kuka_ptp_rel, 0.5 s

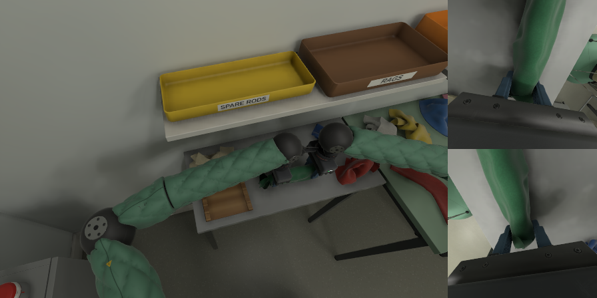R joints 78 46 -74 116 85 -100 -21, 687 -160 37, 0 0 -100, 100 0 0, 41. L joints 87 29 -86 110 88 -93 -9, 687 -11 35, 0 1 -100, -100 -1 0, 38. Torso joints 455. Base. Camera 417 211 748, 52 -9 -85, -21 -98 -3

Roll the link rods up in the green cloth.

R: PTP_REL {A1 0.08, A2 -0.10, A3 -0.17, A4 0.16, A5 -0.29, A6 -0.20, A7 0.22}
R: GRIP(37.8)
L: GRIP(37.0)
